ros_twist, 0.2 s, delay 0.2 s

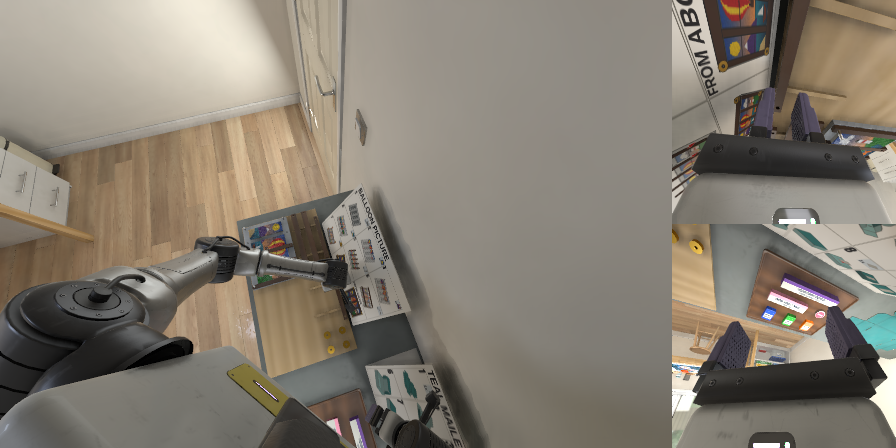R 75 -211 1077, -20 7 -98, -7 -100 -6, 94. L 307 100 893, 0 0 -100, -78 62 0, 24. Base. Camera 207 31 1795, 30 20 -93, 56 -83 0

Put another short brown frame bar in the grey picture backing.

right_twist: {linear: {x: 0.000, y: 0.000, z: 0.000}, angular: {x: 0.00, y: 0.00, z: 0.00}}
right_gripper: {position: 0.094}
left_twist: {linear: {x: 0.000, y: 0.000, z: 0.000}, angular: {x: 0.00, y: 0.00, z: 0.00}}
left_gripper: {position: 0.024}
cmd_vel: {linear: {x: 0.000, y: 0.000}, angular: {z: 0.00}}
